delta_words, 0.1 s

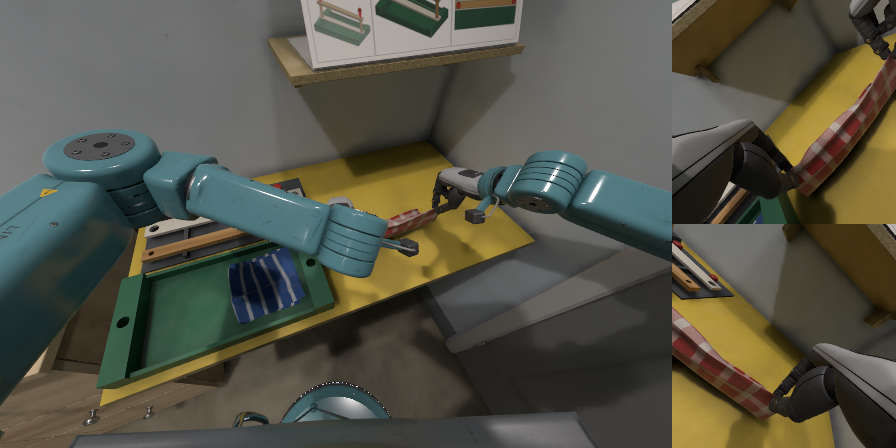R 240 390 360, -4 99 14, -30 -15 94, 0, tips 15 37 125, 17 50 125, 7 45 63. L 10 389 276, -3 99 15, 17 15 -97, 0, tips 15 -36 125, 17 -51 125, 6 -45 63. Base. Head -2 52. Camera 478, 0 79 62, 100 0 0

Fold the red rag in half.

R right 9 down 31 near 25 tipaway 1 tipleft 1t501512496i502488495m500500500 L right 9 down 30 near 25 tipaway 2t501488496i502513495m500500500 B500500500 E500499
